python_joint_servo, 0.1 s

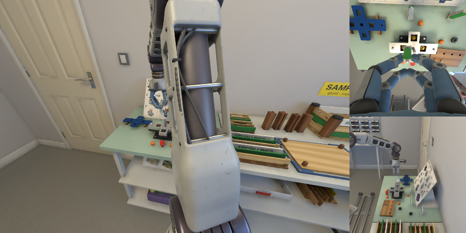R joints 37 20 95 0 66 114, 739 -326 211, 0 0 -100, -87 -49 0, 13, tips 18 -15 146, 18 14 146, -18 4 146, -18 -7 146. Torso joints 315. Base. Head -52 31. Camera 295 119 511, 52 -68 -51, -79 -61 0
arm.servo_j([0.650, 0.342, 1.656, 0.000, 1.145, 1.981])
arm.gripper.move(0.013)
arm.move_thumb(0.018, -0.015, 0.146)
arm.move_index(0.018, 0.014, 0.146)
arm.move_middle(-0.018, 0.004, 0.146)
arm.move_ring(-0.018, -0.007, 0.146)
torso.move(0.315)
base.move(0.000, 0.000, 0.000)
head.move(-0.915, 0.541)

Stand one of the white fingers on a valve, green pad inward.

arm.servo_j([0.650, 0.226, 1.773, 0.002, 1.153, 2.024])
arm.gripper.move(0.000)
arm.move_thumb(0.018, -0.002, 0.141)
arm.move_index(0.018, -0.004, 0.138)
arm.move_middle(-0.018, -0.015, 0.136)
arm.move_ring(-0.018, 0.012, 0.137)
